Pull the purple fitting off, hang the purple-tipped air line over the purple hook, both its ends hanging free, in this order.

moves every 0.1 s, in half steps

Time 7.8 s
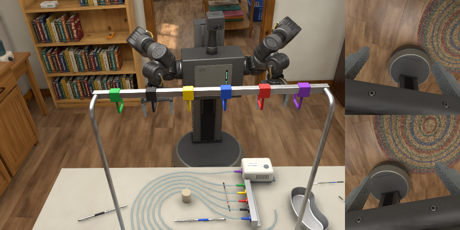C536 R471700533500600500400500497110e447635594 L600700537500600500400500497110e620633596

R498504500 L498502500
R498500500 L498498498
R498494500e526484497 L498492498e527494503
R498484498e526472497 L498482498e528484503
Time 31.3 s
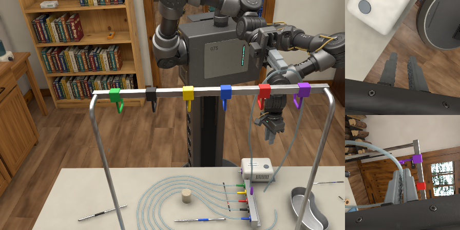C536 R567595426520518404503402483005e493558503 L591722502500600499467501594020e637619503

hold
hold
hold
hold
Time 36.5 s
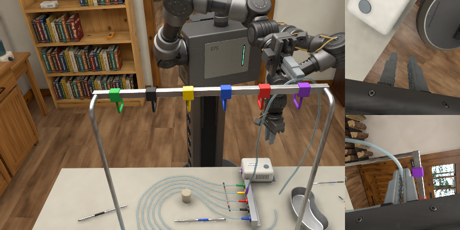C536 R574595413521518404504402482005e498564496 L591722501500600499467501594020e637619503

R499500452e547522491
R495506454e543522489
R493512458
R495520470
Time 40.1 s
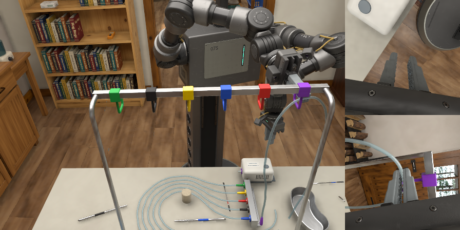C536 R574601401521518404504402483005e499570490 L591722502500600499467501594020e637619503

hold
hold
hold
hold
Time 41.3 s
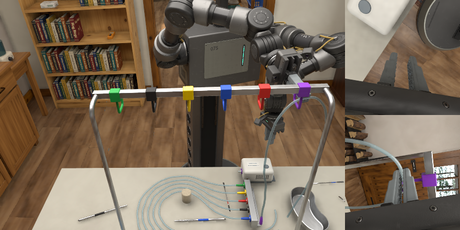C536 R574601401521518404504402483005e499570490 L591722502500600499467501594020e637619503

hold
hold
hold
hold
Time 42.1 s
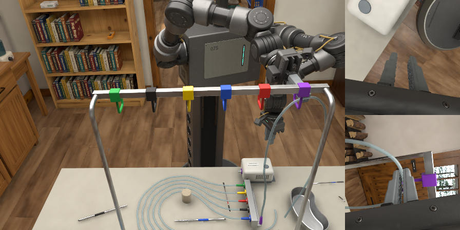C536 R574601401521518404504402483005e499570490 L591722502500600499467501594020e637619503

hold
hold
hold
hold
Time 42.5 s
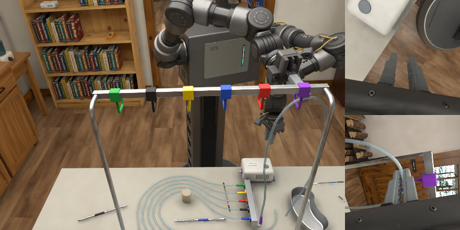C536 R574601401521518404504402483005e499570490 L591722502500600499467501594020e637619503

hold
hold
hold
hold
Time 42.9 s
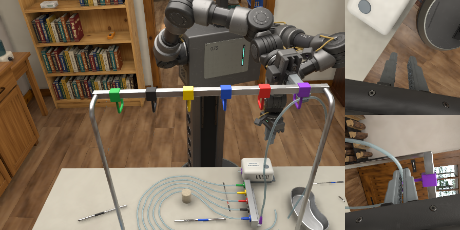C536 R574601401521518404504402483005e499570490 L591722502500600499467501594020e637619503

hold
hold
hold
hold
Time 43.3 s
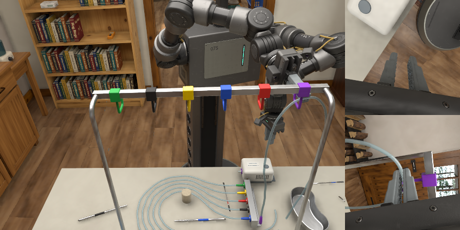C536 R574601401521518404504402483005e499570490 L591722502500600499467501594020e637619503

hold
hold
hold
hold
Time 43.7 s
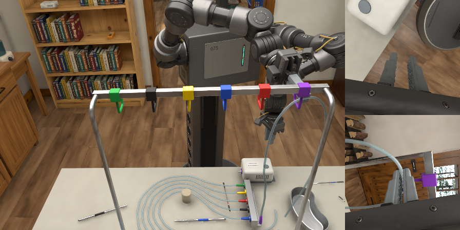C536 R574601401521518404504402483005e499570490 L591722502500600499467501594020e637619503

hold
hold
hold
hold
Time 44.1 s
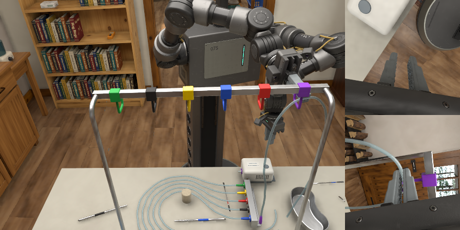C536 R574601401521518404504402483005e499570490 L591722502500600499467501594020e637619503

hold
hold
hold
hold
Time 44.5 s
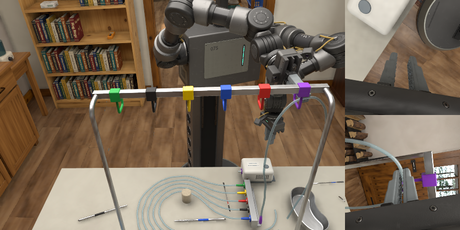C536 R574601401521518404504402483005e499570490 L591722502500600499467501594020e637619503

hold
hold
hold
hold
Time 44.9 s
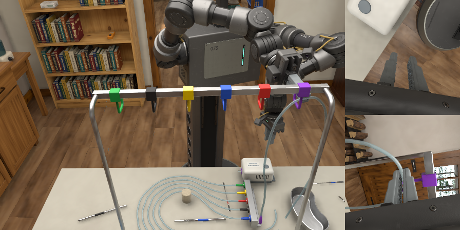C536 R574601401521518404504402483005e499570490 L591722502500600499467501594020e637619503

R494502501500500500521
hold
hold
hold
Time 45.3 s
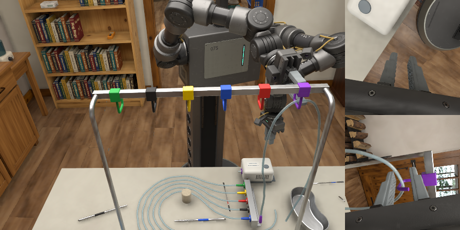C536 R573601401521518404504402482026e499570490 L591722502500600499467501594020e637619503

R498502498500500500518
R496508498
R496516502
R491520513
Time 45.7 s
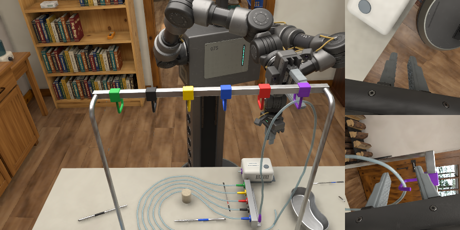C536 R573602402521518404504402482044e499570489 L591722502500600499467501594020e637619503

R489516527
R485510548e534482530
R481504565500502502500
R474504571505504511500
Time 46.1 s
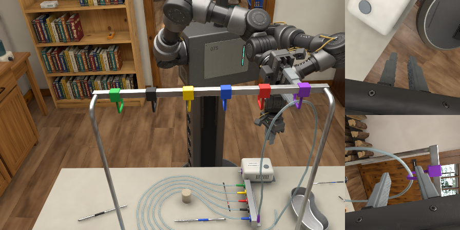C536 R571604410521518404504402483044e497567493 L591722501500600499467501594020e637619503

R466504572512508521500
R460506569517512526500
R457508567519514528500e553470562
R459508563519514528500e555474562
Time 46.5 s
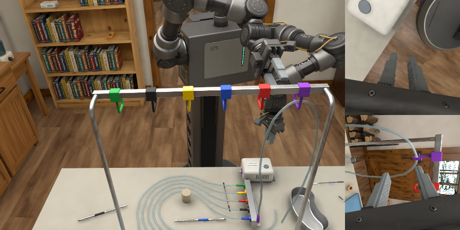C536 R565605425511530405518406473044e498561501 L591722501500600499467501594020e637619503

R462506559517512526500e558476564
R471506546514510521500e557482560
R477504529510508515500e554486552
R485504512e550496537
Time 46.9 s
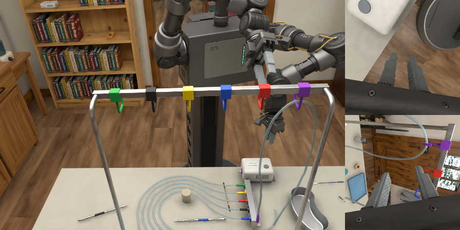C536 R559605434499539408529412463044e500556510 L591721502500600499467501594020e637619503

R492504503502502504500
hold
hold
hold
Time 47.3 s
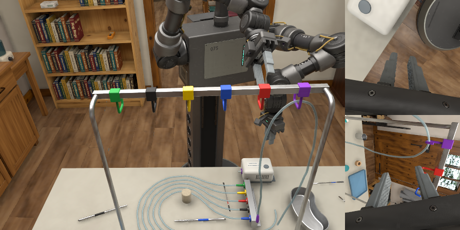C536 R559606435498540408530413461044e501555512 L591722501500600499467501594020e637619503

hold
hold
hold
hold
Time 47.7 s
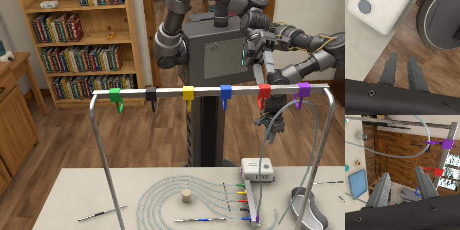C536 R559606435498540408530413461044e501555512 L591722502500600499467501594020e637619503

hold
hold
hold
hold
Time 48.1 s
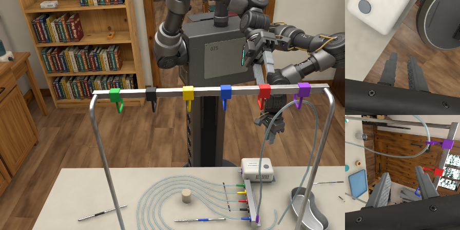C536 R559606435498540408530413461044e501555512 L591722502500600499467501594020e637619503

done
